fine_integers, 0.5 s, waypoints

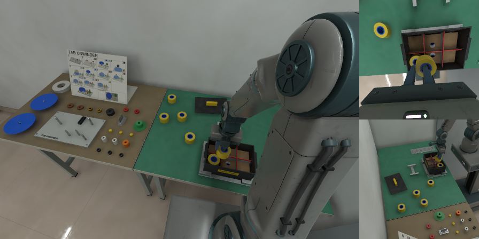R 378 51 969, 0 1 -100, -6 -100 -1, 19. Base. Camera 0 163 1570, 64 11 -76, 17 -99 0
37846,5096,96861,-31301,963,-43,1898,0,0,0

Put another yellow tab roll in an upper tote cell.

35939,-5735,95464,-31397,964,22,1787,0,-1,2
